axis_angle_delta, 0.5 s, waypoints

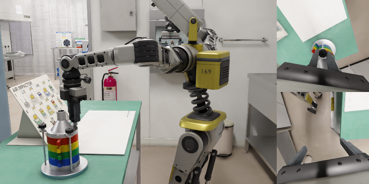R 330 -330 372, 0 0 -100, 79 61 0, 110. L 265 575 177, -1 -1 -100, -98 19 1, 25. Base. Camera -504 1298 496, 54 -82 -21, -84 -55 -1

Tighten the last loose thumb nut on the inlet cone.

right position: 0.0 0.0 0.0
left position: 0.0 0.0 0.0; rotation: 0.00 -0.01 -1.00 23.1; gripper: 1.8
base: 0.0 0.0 0.0
